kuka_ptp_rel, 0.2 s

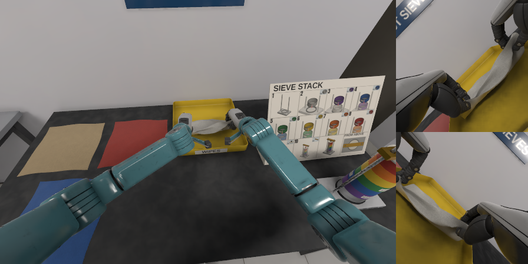R joints 38 14 -32 80 4 -44 26, 654 -137 832, 37 6 -93, 91 16 38, 0, tips 18 50 120, 22 63 125, 5 63 124. L joints 48 9 -58 78 -14 -63 66, 628 44 833, 38 2 -93, -93 -4 -38, 0, tips 15 -35 124, 22 -49 125, 5 -50 124. Torso joints 299. Base. Head 0 48. Camera 150 0 1352, 67 0 -74, 0 -100 0

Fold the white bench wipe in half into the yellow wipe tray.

R: PTP_REL {A1 1.74, A2 0.21, A3 0.22, A4 1.78, A5 1.47, A6 -3.15, A7 -0.74}
L: PTP_REL {A1 1.78, A2 -0.10, A3 1.16, A4 1.18, A5 2.16, A6 -1.77, A7 -2.38}
